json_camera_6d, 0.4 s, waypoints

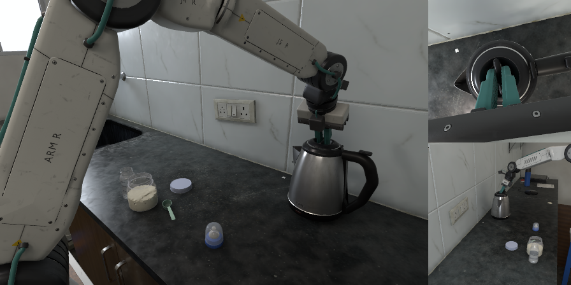R 302 -3 680, 32 70 64, 75 22 -62, 8. Camera 472, -3 -93 -37
{"arm": {"position": [0.302, -0.003, 0.680], "rotation": [0.577, -0.674, 0.461, 0.753, 0.222, -0.619], "gripper": 0.008}}

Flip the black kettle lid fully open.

{"arm": {"position": [0.303, -0.009, 0.677], "rotation": [0.624, -0.655, 0.427, 0.749, 0.346, -0.565], "gripper": 0.000}}
